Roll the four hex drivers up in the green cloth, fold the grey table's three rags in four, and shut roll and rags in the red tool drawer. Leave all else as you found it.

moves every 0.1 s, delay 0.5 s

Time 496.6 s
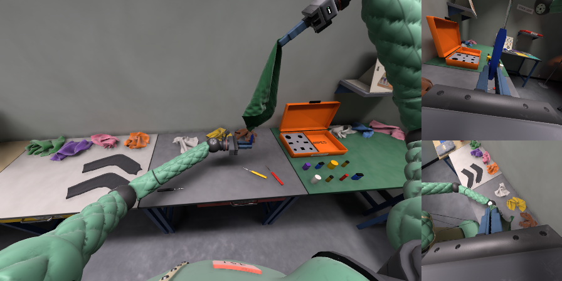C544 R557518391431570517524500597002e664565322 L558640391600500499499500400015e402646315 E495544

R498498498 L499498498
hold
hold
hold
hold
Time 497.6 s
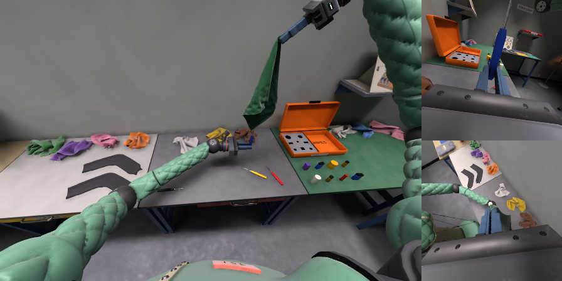C544 R557517391431570517524500597002e664564323 L558641391600500499499500400015e403646314 E495544

hold
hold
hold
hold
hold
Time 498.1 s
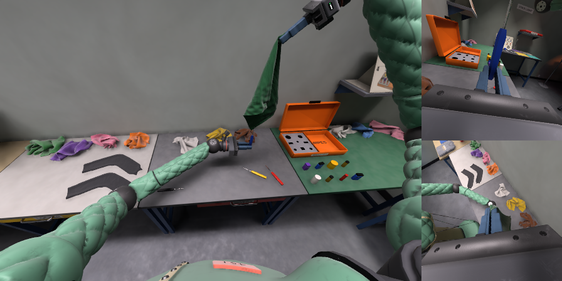C544 R557517391431570517524500597002e664564323 L558641391600500499499500400015e403646314 E495544

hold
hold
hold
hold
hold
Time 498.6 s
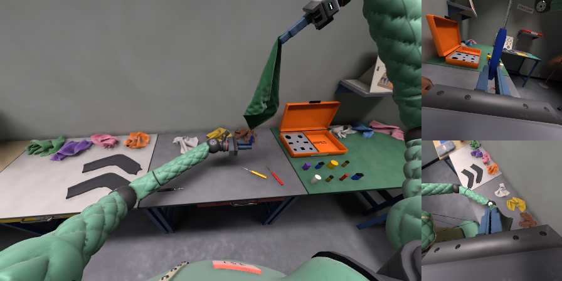C544 R557517391431570517524500597002e664564323 L558641391600500499499500400015e403646314 E495544

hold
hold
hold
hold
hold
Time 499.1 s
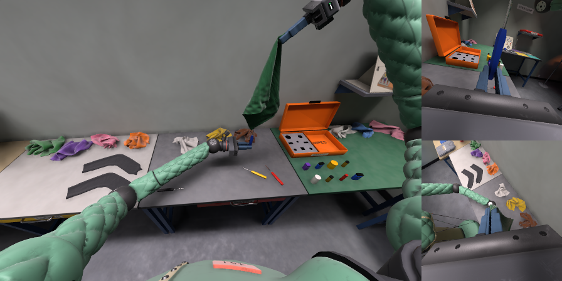C544 R557517391431570517524500597002e664564323 L558641391600500499499500400015e403646314 E495544

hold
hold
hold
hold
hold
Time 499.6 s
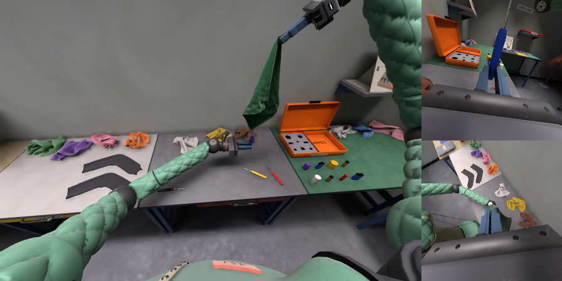C544 R557517391431570517524500597002e664564323 L558641391600500499499500400015e403646314 E495544

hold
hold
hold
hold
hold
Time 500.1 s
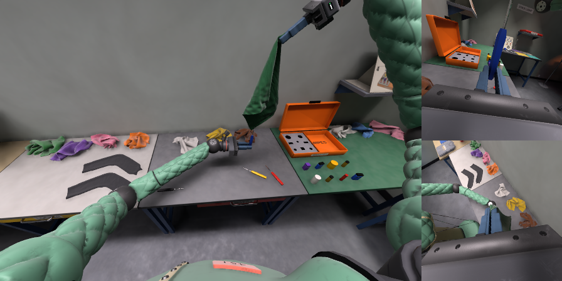C544 R557517391431570517524500597002e664564323 L558641391600500499499500400015e403646314 E495544

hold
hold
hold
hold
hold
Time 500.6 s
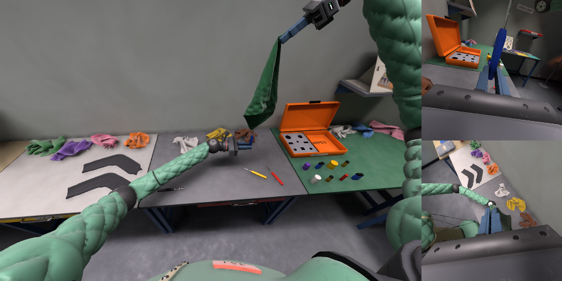C544 R557517391431570517524500597002e664564323 L558641391600500499499500400015e403646314 E495544

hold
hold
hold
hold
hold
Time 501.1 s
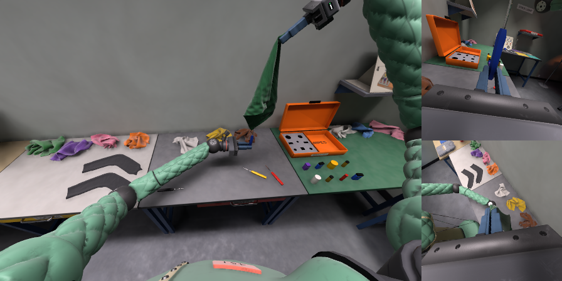C544 R557517391431570517524500597002e664564323 L558641391600500499499500400015e403646314 E495544

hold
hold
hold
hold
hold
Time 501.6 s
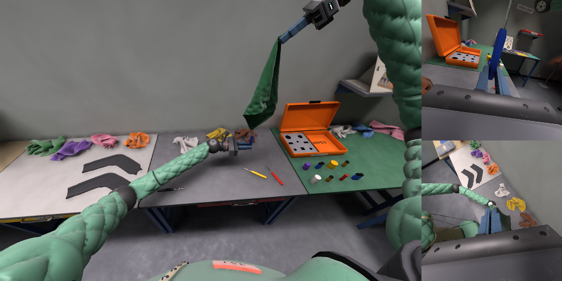C544 R557517391431570517524500597002e664564323 L558641391600500499499500400015e403646314 E495544

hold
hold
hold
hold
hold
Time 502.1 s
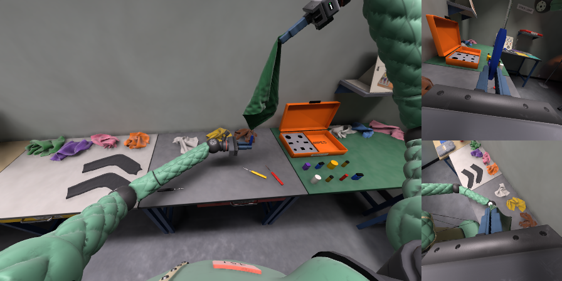C544 R557517391431570517524500597002e664564323 L558641391600500499499500400015e403646314 E495544

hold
L495499498500500501500
L490499498500500502500
L481500497500500504500
L473501496501500506500e475485505
L465502495500499507500e466480505
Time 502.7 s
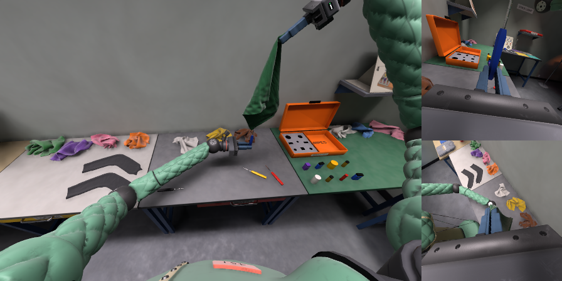C544 R557517391431570517524500597002e664564323 L558641391600500499499500400015e403646314 E495544

L461502494500499508500
L459503492500500509500
L460502492500500509500e465476501
L459504492500500509500e466475500
L459504493500500509500e467475499
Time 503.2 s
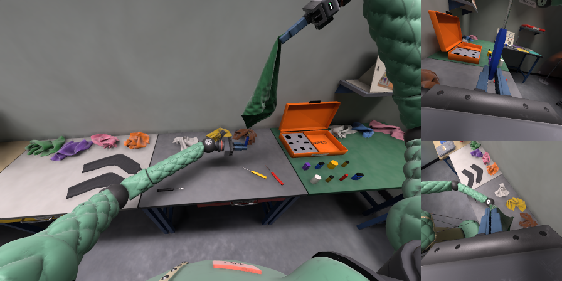C544 R557517391431570517524500597002e664564323 L548642390600508500500500400015e390640315 E495544

R499500498500499499500 L458505492500500512500e467470501
R498501498500499498500 L459505492500500514500e467464504
R497503498499499498500 L458505492500499515500e468459505
R496505498499499498500 L458506491499499516500e471459504
R495507499500498498500 L457506490499500517500e474461503
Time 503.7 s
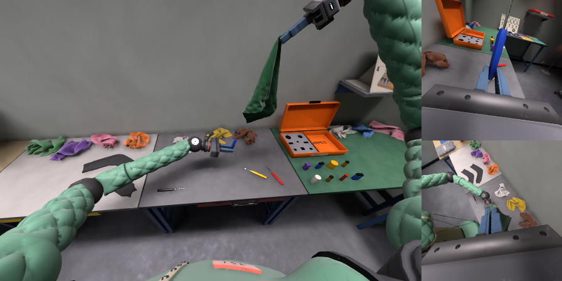C544 R557517391431570517524500597002e664564323 L527645387597524501501500400015e370627314 E495544

R494509499500498498500 L457506489499500517500e476463501
R493512499500499498500 L458507489499500516500e479467499
R492512499500499498500 L457506489499499516500
R491514499500499498500 L455507488499499517500
R491514498499499498500 L456507488500499517500
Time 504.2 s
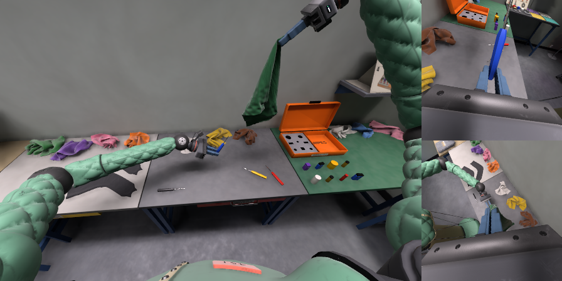C544 R556519391433573515521500598002e664565324 L506648383587548502503499400015e352606314 E495544

R491515498499499498500 L458507488500500517500
R492515499500498498500 L457508489499500517500e488479496
R491515500500498498500 L457509488499499516500e489480495
R492514500500499498500 L457509489499499516500e490482495
R491514499500499498500 L458510488499500516500
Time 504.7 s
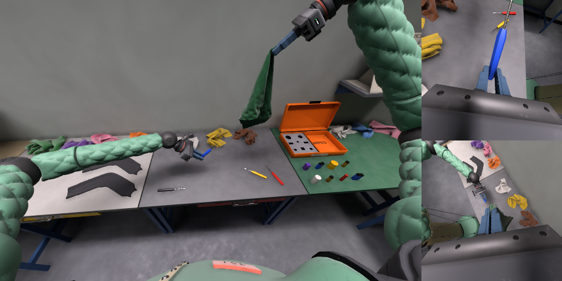C544 R553527391435575513519500598002e663567324 L484653378570571503505499400015e340590311 E495544

R492514498500499498500 L458512489499500516500
R491515499500499498500e494505505 L454517488499499516500
R490516499499499497500 L452522488499499515500
R490517499499498497500 L450527487498500515500
R490517499 L451530488498500515500e495499493
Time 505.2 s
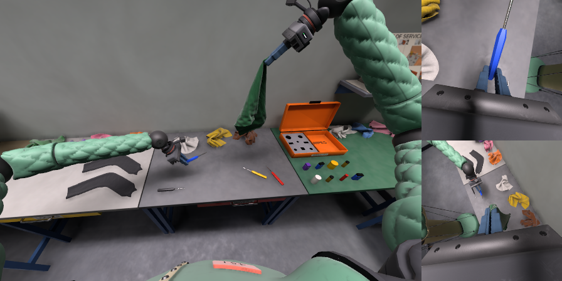C544 R549535392437577511517500599002e662570325 L463657372547588503506500400015e332579306 E495544

R491517500500499498500 L454533488499499516500e498500497
R492514499500499497500 L461531490499499515500
R495509499 L472527493499500514500
R497505499500499498500 L482523496499500512500
L493519497500500508500
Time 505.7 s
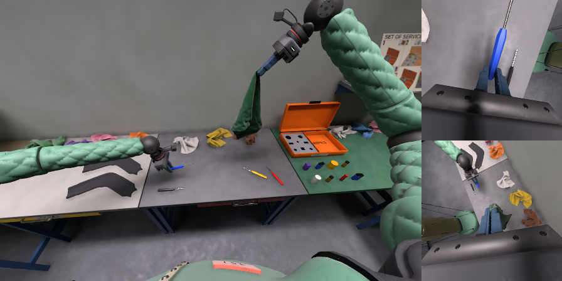C544 R545544392440580509514500599002e661573327 L439670367522598501507499400015e327576299 E495544

L498515498
L500512499
L500508499
L500505499
L500502499
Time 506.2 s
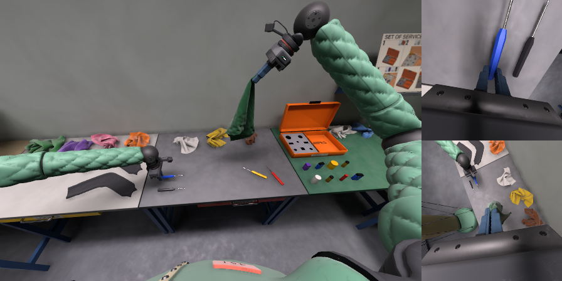C544 R542549392443582507513500599002e659574328 L425684364501600499508499400015e328578300 E495544

L500500499
hold
hold
hold
hold
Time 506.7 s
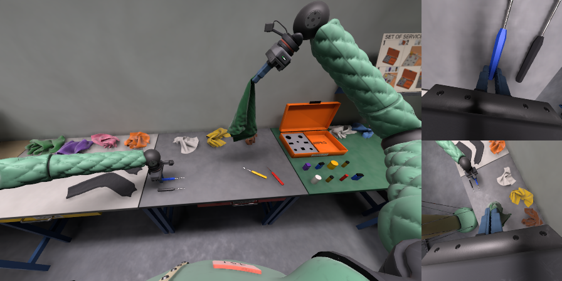C544 R542549392443582507513500599002e659574328 L425689364500600500508500400015e329581301 E495544

R501499498
hold
hold
hold
hold
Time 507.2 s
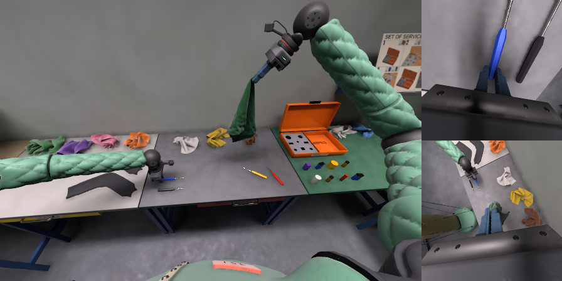C544 R542549392443582507513500599002e659574328 L425689364500600500508500400015e329581301 E495544

hold
hold
L500499499500500500517
hold
hold
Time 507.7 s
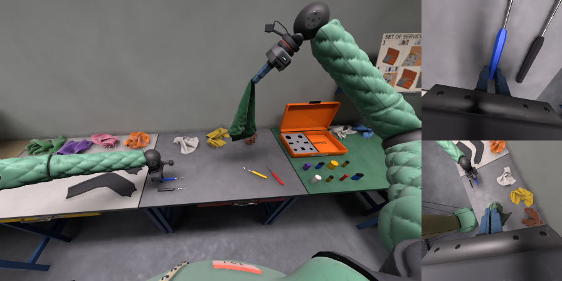C544 R543550392443582507513500599002e659574327 L425689364500600500508500400015e329581301 E495544

hold
hold
hold
hold
hold
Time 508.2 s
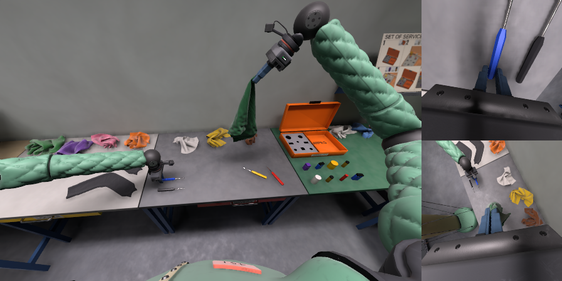C544 R543550392443582507513500599002e659574327 L426689364500600500508500400032e329581301 E495544

hold
hold
hold
hold
L500499499
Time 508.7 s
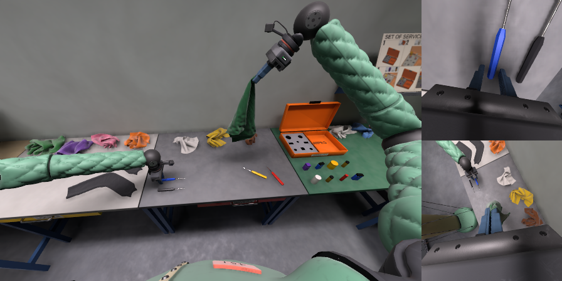C544 R543550392443582507513500599002e659574327 L426689364500600500508500400032e329581301 E495544

hold
hold
hold
L500499499
hold
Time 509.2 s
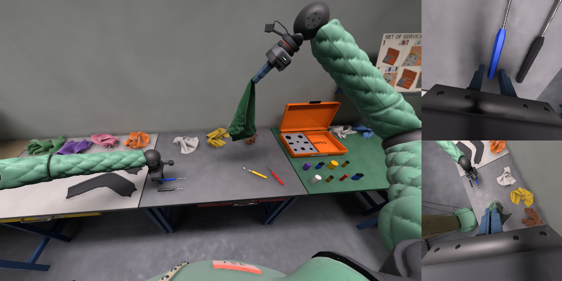C544 R543550392443582507513500599002e659574327 L426689364500600500508500400032e329581301 E495544

hold
hold
hold
hold
hold
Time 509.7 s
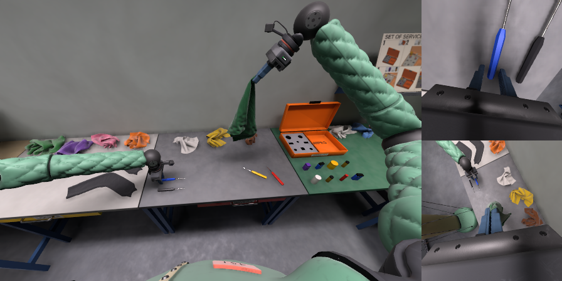C544 R543550392443582507513500599002e659574327 L426689364500600500508500400032e329581301 E495544

hold
hold
hold
hold
hold
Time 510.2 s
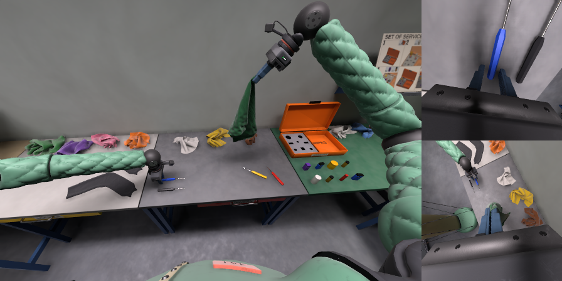C544 R543550392443582507513500599002e659574327 L426689364500600500508500400032e329581301 E495544

hold
hold
hold
L500493499
L500485499500500500503
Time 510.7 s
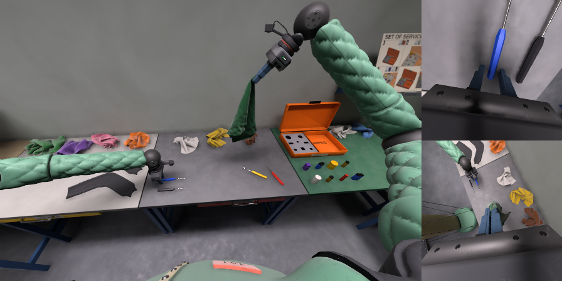C544 R543550392443582507513500599002e659574327 L426689364500600500508500400032e329581301 E495544

L500473499e498489502
L501464499500500499500e496484501
L505460501501499494500e493485495
L510463501501499489500e491489490
L519466501501499485500e493493491
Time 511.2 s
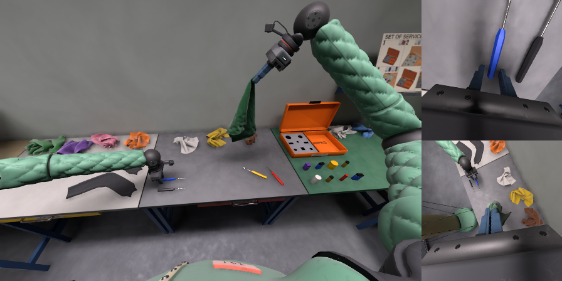C544 R543550392443582507513500599002e659574327 L426686364500600500508500400032e329580300 E495544

L528469502502500483500
L536472504502499483500
L542474505502499483500
L547475506501500483500
L550475506502500482500e511509515
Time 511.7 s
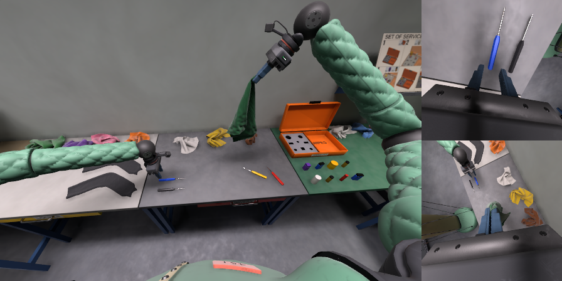C544 R543550392443582507513500599002e659574327 L430669364513599501509500400035e324573296 E495544

L551475507502499482500e513509517
L552475506502499483500
L550475506502499483500
L548476504502499483500
L546474505502499482500e514516514
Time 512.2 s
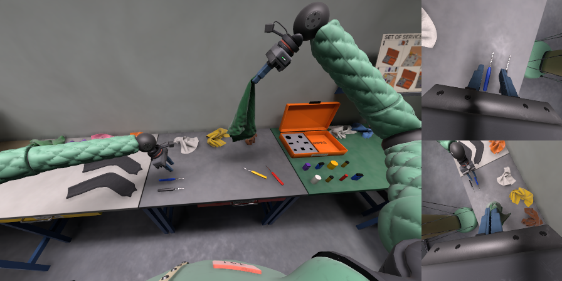C544 R543550392443582507513500599002e659574328 L451656368542591504510500400035e326575298 E495544

L546473505503499482500e516516515
L545474505503498482500e518518515
L546473505503498483500
L547474505502498483500
L548474505503499483500
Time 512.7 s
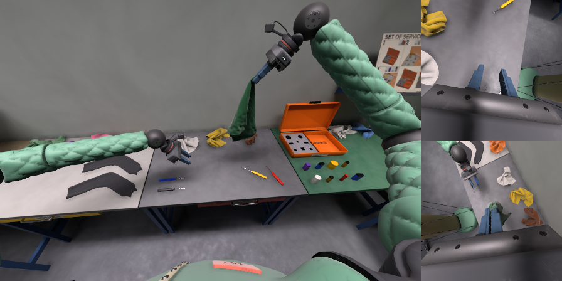C544 R543550392443582507513500599002e659574327 L477644371566575507512500401035e332581305 E495544

L547475505503499483500e526526517
L547475504503498483500e528526517
L545476503502498484500e529527516
L539479503502499486500e528526513
L526485502502499490500
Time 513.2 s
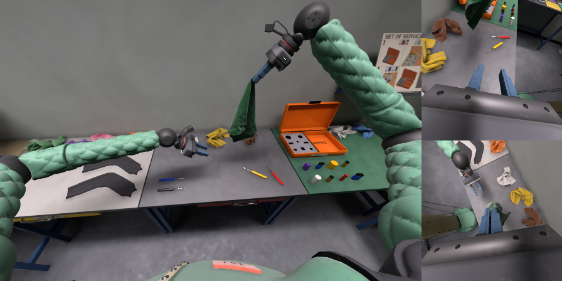C544 R543550392443582507513500599002e659574327 L501631374585551512514500401035e341591312 E495544

L516490500501499493500
L507494499
hold
hold
L500499498
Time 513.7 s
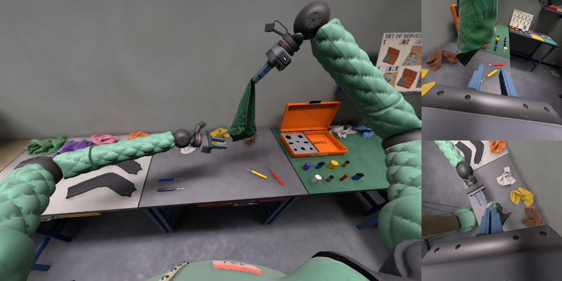C544 R542550392443582507513500599002e659574327 L521621377595529515516500401035e353601319 E495544

hold
hold
hold
hold
L499498497
hold
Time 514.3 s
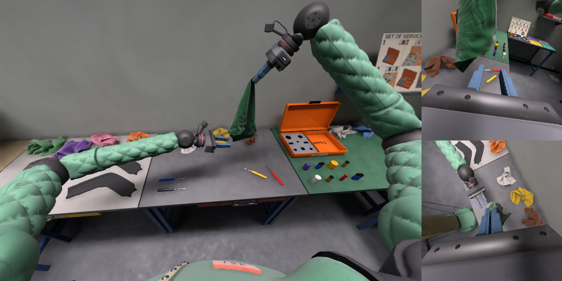C544 R542550392443582507513500599002e659574327 L523620377595526516516499401035e354602319 E495544

hold
L500498498
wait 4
L499498498500500500503
L500500498501500499500
L500501498501500497505
L501504498501501493500
L502506499501501491503
L503508498502501489500e519557473
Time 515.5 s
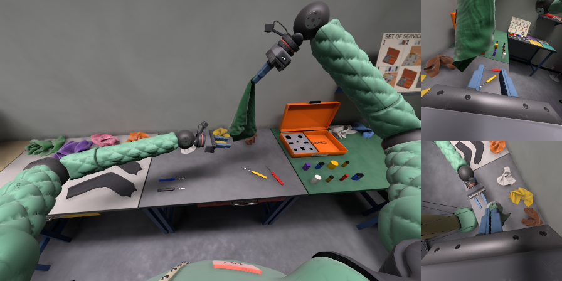C544 R542550392443582507513500599002e659574327 L523619377595526516516499401035e354602319 E495544

L505507499502502487503e526566467
L505506499502502486500e534571462
L506504500502502485500e541570461
L507501503502501485500e545561465
L509500506502501485503e550555470
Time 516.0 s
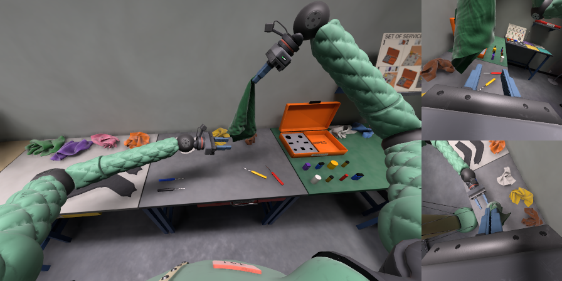C544 R542550392443582507513500599002e659574327 L524622377598514515515500401043e358618311 E495544

L511499509502502485500e554547476
L513500511502502485500
L513498512501501486500
L512498511501501488500
L509497509501501492500
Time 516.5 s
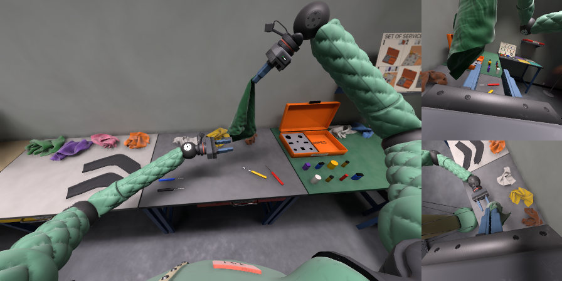C544 R542550392443582507513500599002e659574328 L528625378599489511511500401049e376648294 E495544

L506497506501500495500
L502497502500500497500
hold
hold
hold
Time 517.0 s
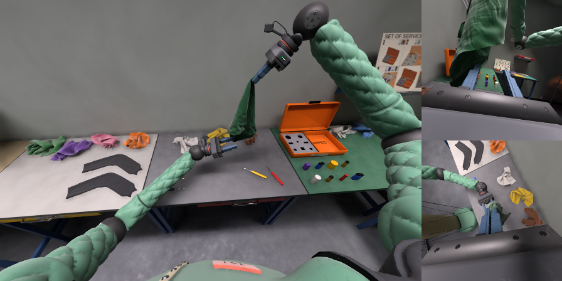C544 R542550392443582507513500599002e658574328 L534625384594468507508500400049e399663287 E495544

hold
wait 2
L499498500
hold
hold
L499499499
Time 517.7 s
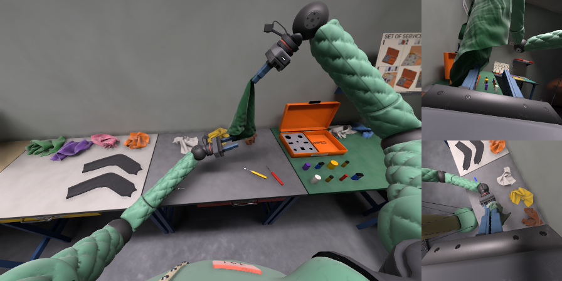C544 R542550392443582507513500599002e658574328 L535625385594466507508500400049e402664286 E495544

hold
L499499499501500500500
L498498499502499500500
L497498499505498501500
L496499498509496502500
R498498498 L495499498512495502500e502501500
L494499498514494502500
R498497498 L493498499515494503500
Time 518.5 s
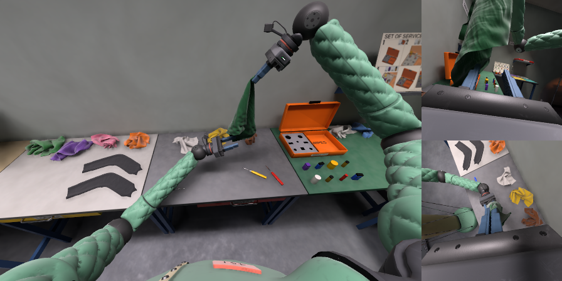C544 R542550392443582507513500599002e658574328 L535625386594466507508501400049e402664286 E495544

R498497499 L493498498515493503500
R498496499 L492498499515493503500
R497497498 L492499498516493503500e504503496
R497496498 L491498499516494503500e503502497
R497496498 L491498499515494502500e504503497
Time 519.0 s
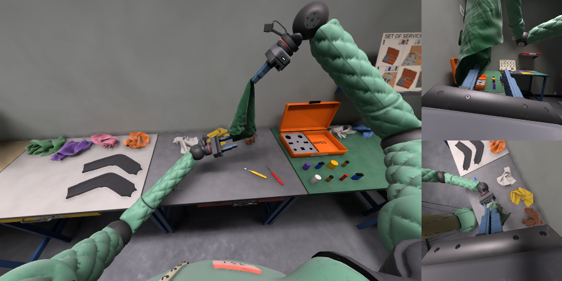C544 R542549392443582507513500599002e658574328 L532625385594468509516522404049e402665284 E495544

R497495499 L491498499515493502500
R496496498 L491498498516493503500
R496495498 L491497498516493503500
R496495498 L491498499516494503500
R496494498 L490498499515494503500e504503496
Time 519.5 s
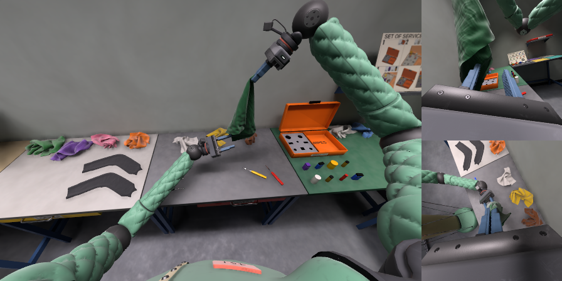C544 R541548392443582507513500599002e657574329 L529624385595470511525548416049e402667281 E495544

R495494498 L490497499515493503500e502502496
R495494499 L489497498515493502500e503503495
R495494499 L489497498516493502500
R495493498 L489497498516494503500
R495493497 L489496499515494503500
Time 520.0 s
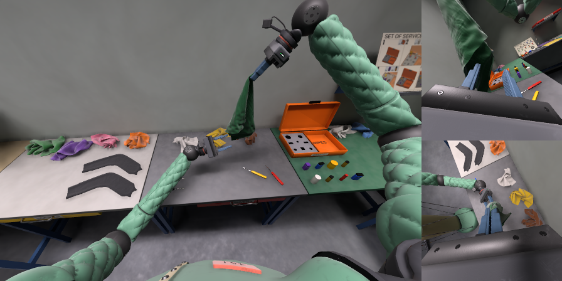C544 R540547392443582507513500599002e656573331 L524624385595472514531570436049e402669276 E495544

R494493498 L489496499515493503500
R494493498 L489497499515493502500
R494492498 L488497499516493503500
R494491498 L488496499515494503500e504502496
R493491498 L488496498515494503500e504501496
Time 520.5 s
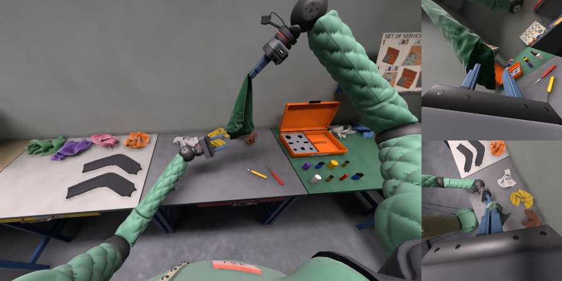C544 R538544392443582507513500599002e654572333 L519623385594472518533586461049e403671272 E495544

R493491498 L489496498515494502500e506502495
R493491498 L488496498516493502500e508504495
R493491498 L488495499516493503500
R492491498 L489496499515494503500e513505495
R493491498 L490495499512495502500e528508491
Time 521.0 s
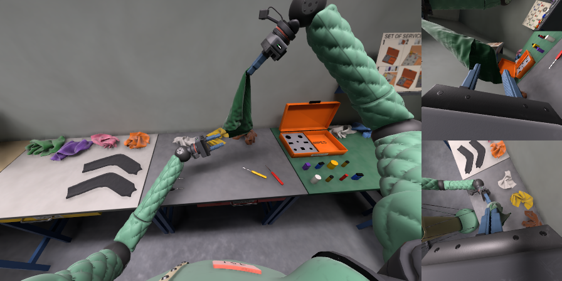C544 R535541392443582507513500599002e652570335 L514622385594472521531595490049e404673267 E495544

R494492498 L491495498510495501500e558515484
R493490497 L490494500507496500500e562514484
R489485497 L489493502503496499500e540507492
R483478497 L485488505500496499500e511500502
R476474498 L482485508499495498500e500499507
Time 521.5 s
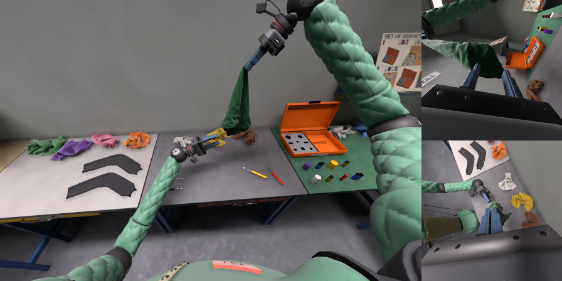C544 R532537392443582507513500599002e650569338 L508621385593470523526595518049e410676261 E495544

R472469497 L482482510499495498500e498498511
R472466496 L483480511499496498500e498497514
R475466496 L485479511499496499500
R477468495 L486480510499496499500
R481475496 L489485507499497499500
